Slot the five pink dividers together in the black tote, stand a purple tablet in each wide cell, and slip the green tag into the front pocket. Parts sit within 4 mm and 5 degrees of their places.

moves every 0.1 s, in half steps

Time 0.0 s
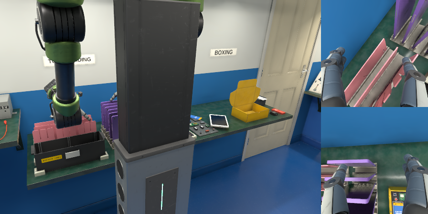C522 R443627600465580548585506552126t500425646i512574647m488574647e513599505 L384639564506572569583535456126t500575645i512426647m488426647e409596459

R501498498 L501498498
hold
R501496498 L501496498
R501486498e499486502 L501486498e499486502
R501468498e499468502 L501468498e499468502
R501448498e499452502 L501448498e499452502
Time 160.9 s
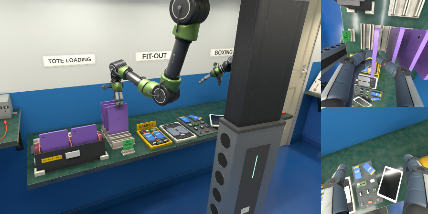C522 R592607639480576562597505525126t500425646i512574647m488574647e631587526 L442624564508599486454516587002t500510644i512491646m488491646e510584502

L495380491
L484368482500502500500
L471370469
L448398443
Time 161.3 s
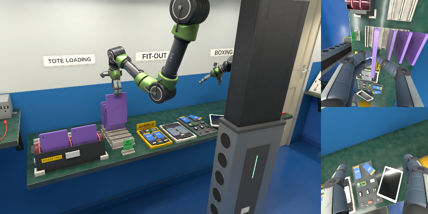C522 R592607639480576562597505525126t500425646i512574647m488574647e631587526 L439605562507599486455516588002t500510644i512491646m488491646e505582505

L427432419500500500500
L409464399
L399484392
L396492389
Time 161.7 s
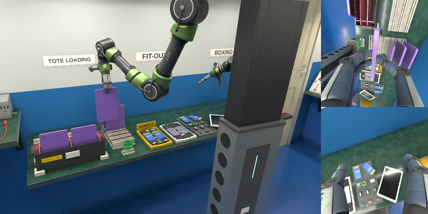C522 R592607639480576562597505525126t500425646i512574647m488574647e631587526 L429597551508599486455516588002t500510644i512491646m488491646e496580504

L396496389
L396496389
L398498391
L398498391
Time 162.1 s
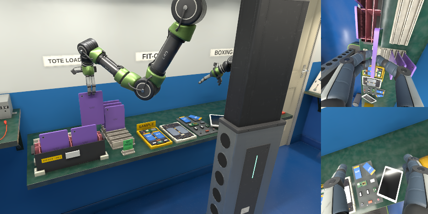C522 R592607639480576562597505525126t500425646i512574647m488574647e631587526 L410597532508599486455516588002t500510644i512491646m488491646e487577500

L398496391
L397496388
L397496388
L399496389
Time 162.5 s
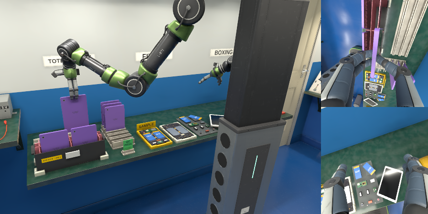C522 R592607639480576562597505525126t500425646i512574647m488574647e631587526 L393597516508599486455516588002t500510644i512491646m488491646e476571494

L401496393
L411496403
L424498416t500474485i500524487m500523487
L449502442
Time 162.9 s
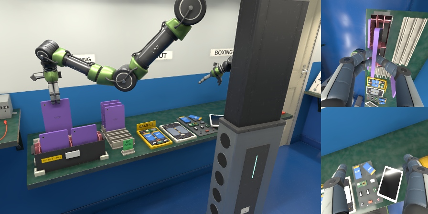C522 R592607639480576562597505525126t500425646i512574647m488574647e631587526 L379597502508599486455516588002t500510644i512491646m488491646e465563489

L472508465
L490508484
hold
hold
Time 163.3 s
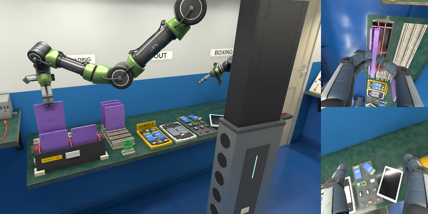C522 R592607639480576562597505525126t500425646i512574647m488574647e631587526 L374599496508599486455516588002t500510644i512491646m488491646e462560487

hold
hold
L504510498
L504524498
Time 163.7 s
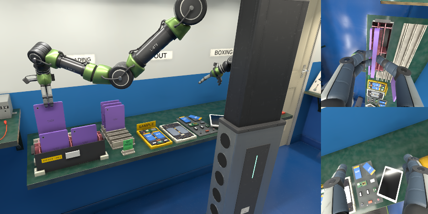C522 R592607639480576562597505525126t500425646i512574647m488574647e631587526 L374599496508599486455516588002t500510644i512491646m488491646e462560487

L506542499498500499500
L506556499
L506572499
L506584499
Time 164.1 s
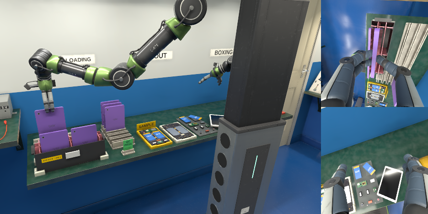C522 R592607639480576562597505525126t500425646i512574647m488574647e631587526 L374607496508599485455517588002t500510644i512491646m488491646e463561487

L504594498
L504594498
L504582498
L504566498
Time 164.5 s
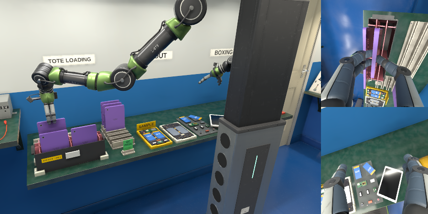C522 R592607639480576562597505525126t500425646i512574647m488574647e631587526 L374622496509599485455517588002t500510644i512491646m488491646e464562487

L503544500
L503528500
hold
hold
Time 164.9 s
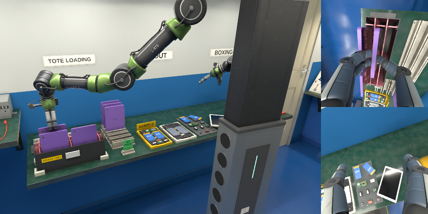C522 R592607639480576562597505525126t500425646i512574647m488574647e631587526 L374629496508599485455517588002t500510644i512491646m488491646e464562487

hold
hold
L504502498
L506506499t500475486i500525486m500524487
L506510499
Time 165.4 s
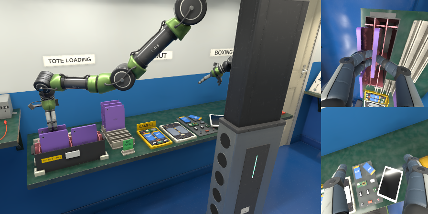C522 R592607639480576562597505525126t500425646i512574647m488574647e631587526 L374629496508599485455517588002t500510644i512491646m488491646e464562487

L504510501
L503508500
L503506500
hold
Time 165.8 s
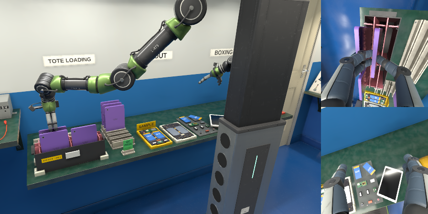C522 R592607639480576562597505525126t500425646i512574647m488574647e631587526 L374631496508599485455517588002t500510644i512491646m488491646e464562487

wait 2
L504500498t500481490i500519491m500518491
Lt500493497i500507497m500506497
Lt500501500i500499500m500499500
Lt500502500i500498500m500498500
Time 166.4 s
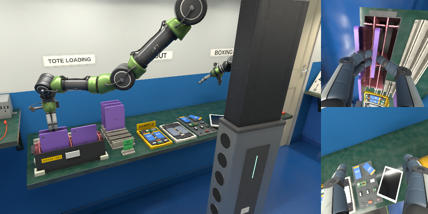C522 R592607639480576562597505525126t500425646i512574647m488574647e631587526 L375632496508599485455517588006t500512644i512489647m488489646e464562487

Lt500503500i500497500m500497500
Li500497500
Lt500502500m500498500
Li500497500m500497500
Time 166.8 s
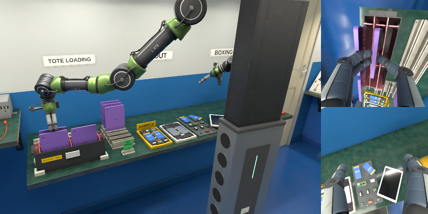C522 R592607639480576562597505525126t500425646i512574647m488574647e631587526 L374632496508599485455517588011t500515644i512486647m488487646e464562487

L503496500t500501501
Lt500501501i500498500
Lt500502501
hold
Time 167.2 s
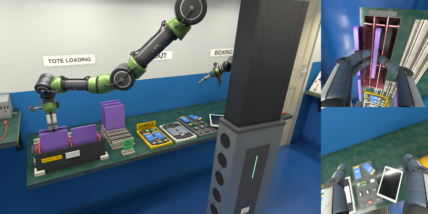C522 R592607639480576562597505525126t500425646i512574647m488574647e631587526 L375632496508599485455517588014t500516645i512485647m488485646e464562487

L500496500
hold
hold
L503498500
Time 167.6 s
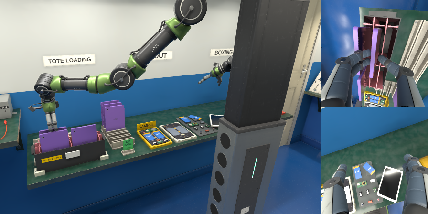C522 R592607639480576562597505525126t500425646i512574647m488574647e631587526 L374632496508599485455517588015t500517645i512484647m488485646e463562487

Lm500499500
hold
hold
hold
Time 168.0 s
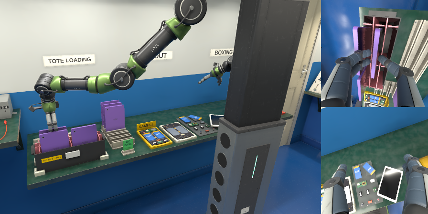C522 R592607639480576562597505525126t500425646i512574647m488574647e631587526 L374632496508599485455517588016t500517645i512484647m488484646e463562487

hold
hold
hold
hold
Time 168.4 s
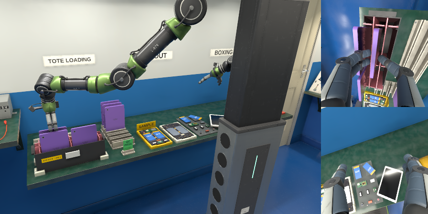C522 R592607639480576562597505525126t500425646i512574647m488574647e631587526 L374632496508599485455517588016t500517645i512484647m488484646e463562487

Lt500501500i500499500m500499500
L503492500t500504500i500496500m500497500
L503488500
L503484500
